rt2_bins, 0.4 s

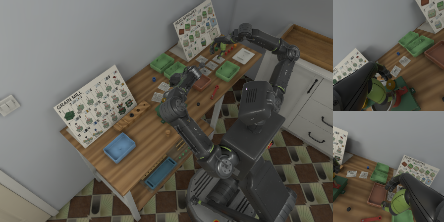R 439 -319 316, 4 26 -97, 98 -18 -1, 33, tips 15 23 125, 24 71 125, 6 71 125, -10 41 66, -21 39 60. L 501 -63 205, 0 0 -100, -100 1 0, 34, tips 15 -22 124, 24 -71 125, 6 -71 125, -10 -40 66, -22 -39 60. Base. Camera -87 681 1287, 40 -43 -81, -75 -66 -1

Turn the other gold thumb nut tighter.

0 128 129 128 128 128 128 168 128 128 128 128 128 128 128 128 128 128 128 128 128 128 128 128 129 128 128 128 129 165 128 128 128 128 128 128 128 128 128 128 128 128 128 128 128 128 128 128
